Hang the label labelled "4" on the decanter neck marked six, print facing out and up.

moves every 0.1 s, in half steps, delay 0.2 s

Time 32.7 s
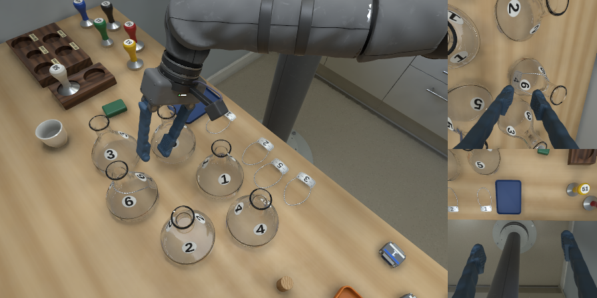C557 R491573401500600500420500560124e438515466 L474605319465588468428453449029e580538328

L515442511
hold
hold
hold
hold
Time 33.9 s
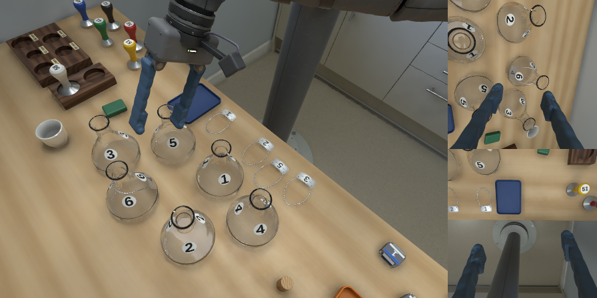C557 R491573401500600500420500560124e438515466 L477591321465588468428453449064e582530327

done
